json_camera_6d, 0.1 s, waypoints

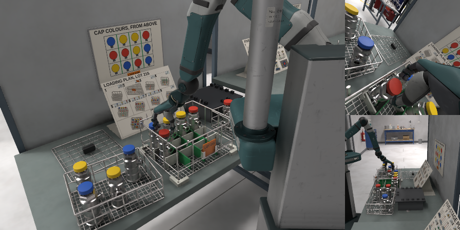R -33 54 1031, 7 87 48, -82 -23 53, 58, tips 15 10 125, 23 84 126, 6 83 125. Base. Camera 1443, -6 -88 -46
{"arm": {"position": [-0.033, 0.054, 1.031], "rotation": [-0.571, 0.433, -0.698, -0.818, -0.229, 0.528], "gripper": 0.058, "thumb": [0.015, 0.010, 0.125], "index": [0.023, 0.084, 0.126], "middle": [0.006, 0.083, 0.125]}, "base": [0.000, 0.000, 0.000]}

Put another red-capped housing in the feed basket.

{"arm": {"position": [-0.032, 0.033, 1.021], "rotation": [-0.571, 0.432, -0.698, -0.818, -0.227, 0.528], "gripper": 0.058, "thumb": [0.015, 0.010, 0.125], "index": [0.023, 0.083, 0.126], "middle": [0.006, 0.083, 0.125]}, "base": [0.000, 0.000, 0.001]}
